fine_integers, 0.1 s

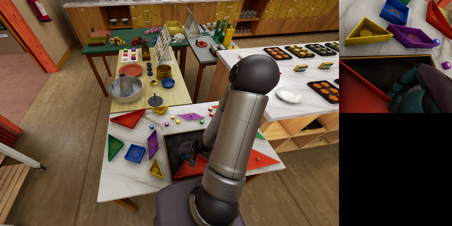R 312 0 57, -14 -13 -98, 63 75 -19, 0, tips 16 39 124, 24 52 125, 7 51 125, -10 43 56, -22 42 51. Base. Camera 18 141 825, 64 -10 -76, -16 -99 0
31174,7,5661,-10454,-28546,2603,0,1553,3873,12384,2421,5233,12516,666,5140,12501,-1025,4271,5583,-2161,4151,5099,0,0,0

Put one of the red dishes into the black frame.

31055,-49,4718,-10464,-28537,2650,5,1745,6211,11387,2154,4270,12120,540,4075,11878,-1064,4226,5624,-2089,4147,5112,-9,20,-1
